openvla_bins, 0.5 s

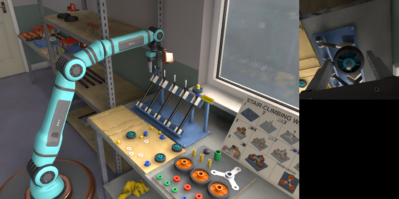R 36 -197 1709, 2 87 49, 80 -31 52, 69. Base. Camera 924, -2 -87 -49

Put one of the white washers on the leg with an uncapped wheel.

94 118 85 128 128 128 159 128 128 128
